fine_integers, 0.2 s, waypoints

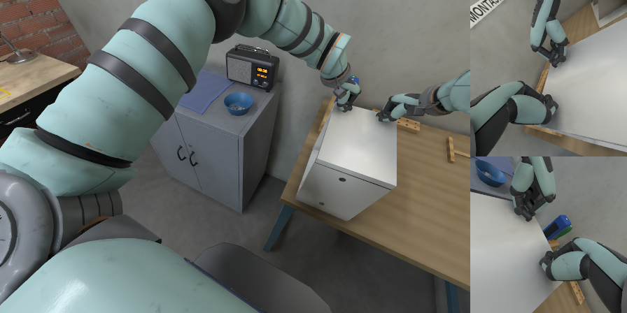R 603 -131 211, 2 2 -100, 88 47 2, 0, tips 28 57 83, 17 35 53, 5 34 54. L 604 -12 211, 2 -2 -100, -71 70 -3, 0, tips 28 -57 83, 18 -36 53, 4 -34 54. Base. Head 29 50. Camera 80 37 564, 53 31 -79, 48 -88 -2
60305,-13126,21123,16171,26864,340,0,2819,5740,8269,1715,3541,5305,458,3396,5415,60401,-1246,21074,-12063,28913,-390,0,2845,-5722,8263,1751,-3553,5343,425,-3390,5402,0,0,0,5038,8715

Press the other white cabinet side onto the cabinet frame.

60364,-13117,19572,16153,26911,-23,0,2932,4777,9315,1717,3503,5311,460,3373,5421,60384,-1347,19424,-12021,28970,-88,0,3045,-4851,9217,1754,-3533,5407,505,-3391,5347,-19,3,-1,5055,8699
